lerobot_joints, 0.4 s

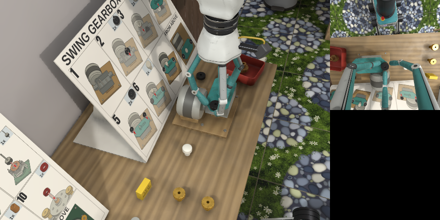R joints 111 42 -99 117 -80 86 -156, 422 -88 88, 0 0 -100, 65 76 0, 30, tips 0 -22 200, 18 11 200, -19 11 199. Torso joints 263. Camera 371 425 648, 21 -63 -75, -97 -24 -6
{"j1.pos": 110.7, "j2.pos": 41.8, "j3.pos": -98.7, "j4.pos": 116.9, "j5.pos": -80.4, "j6.pos": 86.1, "j7.pos": -155.8, "grip.pos": 17, "thumb_x.pos": 0.0, "thumb_y.pos": -21.9, "thumb_z.pos": 200.0, "index_x.pos": 18.5, "index_y.pos": 11.0, "index_z.pos": 199.7, "middle_x.pos": -18.5, "middle_y.pos": 10.7, "middle_z.pos": 199.0, "t1.pos": 262.9}

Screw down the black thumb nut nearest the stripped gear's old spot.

{"j1.pos": 110.7, "j2.pos": 41.9, "j3.pos": -98.6, "j4.pos": 117.3, "j5.pos": -80.8, "j6.pos": 86.0, "j7.pos": -155.7, "grip.pos": 12, "thumb_x.pos": 0.0, "thumb_y.pos": -15.9, "thumb_z.pos": 200.0, "index_x.pos": 13.5, "index_y.pos": 8.0, "index_z.pos": 199.7, "middle_x.pos": -15.5, "middle_y.pos": 8.7, "middle_z.pos": 200.0, "t1.pos": 262.9}
